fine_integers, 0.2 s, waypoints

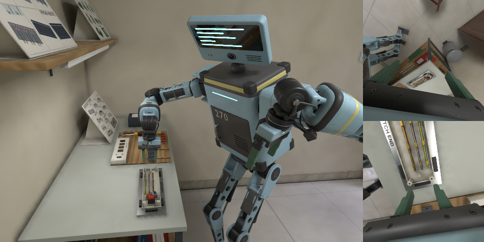R 424 -220 75, 1 0 -100, 91 -41 1, 48. L 341 401 362, 5 -25 -97, 98 18 0, 110. Base. Camera 881 819 715, -49 -79 -35, -85 52 2
42415,-22002,7473,26284,17083,128,4780,34065,40126,36248,18745,22601,-2418,11000,0,0,0

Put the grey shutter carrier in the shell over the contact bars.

40061,-26433,7273,26292,17095,51,4780,34077,40108,36257,18754,22611,-2404,11000,5,6,1
